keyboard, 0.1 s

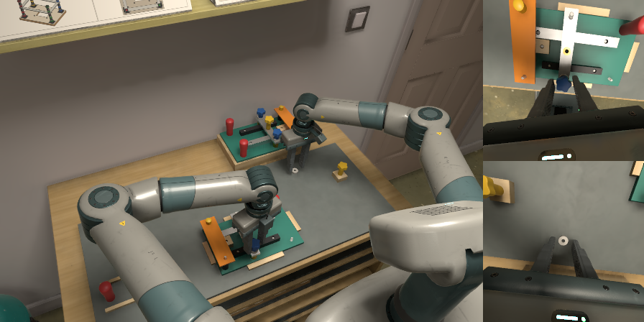R 220 969 915, 0 100 0, -91 0 -41, 37. L 63 925 566, 0 100 0, 78 0 63, 40. Base. Camera 1014, 2 72 69, 100 -3 0

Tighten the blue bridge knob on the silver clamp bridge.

L> r1 e2 x14
